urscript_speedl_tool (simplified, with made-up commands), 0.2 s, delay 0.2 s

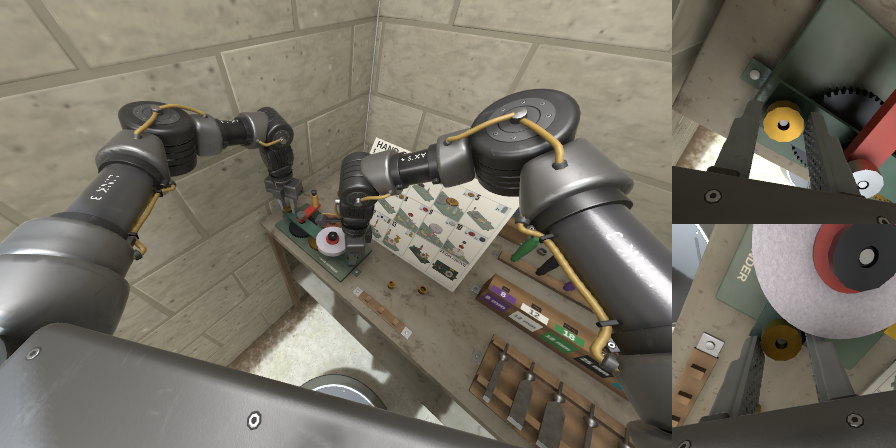R 46 552 357, 0 100 0, -2 0 100, 33. L -163 552 550, 0 100 0, 93 0 -37, 33. Base. Camera 620, 0 76 65, 100 0 0

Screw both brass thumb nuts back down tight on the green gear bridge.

right: speedl(in_tool([0.001, -0.006, 0.005, 0.01, 0.01, 1.93]), a=5)
right: rq_move(255)
left: speedl(in_tool([0.005, 0.001, 0.003, 0.00, 0.00, 1.91]), a=5)
left: rq_move(255)
set_base([0.000, 0.000, 0.00])
